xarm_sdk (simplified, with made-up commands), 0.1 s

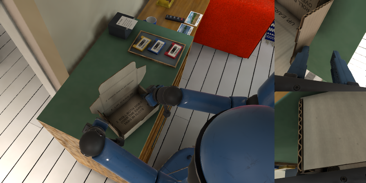R 471 -41 24, 64 -2 -77, 4 100 0, 13. L 471 230 102, 46 -33 -83, -20 87 -45, 45. Base. Camera 134 350 903, 37 -37 -85, -71 -70 0
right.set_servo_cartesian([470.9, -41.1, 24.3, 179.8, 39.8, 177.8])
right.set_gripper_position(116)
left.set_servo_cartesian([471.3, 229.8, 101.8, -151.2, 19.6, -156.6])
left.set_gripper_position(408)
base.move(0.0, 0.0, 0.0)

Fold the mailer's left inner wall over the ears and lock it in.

right.set_servo_cartesian([472.0, -42.5, 18.8, 179.7, 41.3, 177.3])
right.set_gripper_position(0)
left.set_servo_cartesian([475.0, 216.8, 106.1, -161.2, 30.0, -168.3])
base.move(0.0, 0.1, 0.0)
